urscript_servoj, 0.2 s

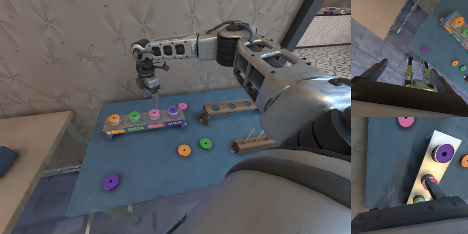R joints 95 34 -105 71 -82 80 -60, 549 -218 137, 0 1 -100, -99 -10 0, 77. L joints 130 49 -101 112 122 -99 63, 357 188 351, 0 0 -100, 0 -100 0, 110. Torso joints 439. Base. Head -35 46. Camera 106 -46 494, 57 -40 -72, -57 -82 0
servoj([1.6629, 0.5877, -1.8303, 1.2414, -1.4237, 1.3959, -1.0452]) # right
rq_move(76) # right
servoj([2.2739, 0.8505, -1.7620, 1.9528, 2.1252, -1.7197, 1.1007]) # left
rq_move(0) # left
set_torso([0.439])
set_base([0.000, 0.000, 0.0000])
set_head([-0.6124, 0.8006])

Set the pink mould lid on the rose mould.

servoj([1.6651, 0.7041, -1.8637, 1.2377, -1.4201, 1.3765, -1.1677]) # right
servoj([2.2751, 0.8499, -1.7616, 1.9518, 2.1259, -1.7213, 1.1006]) # left
set_base([0.000, 0.000, 0.0001])
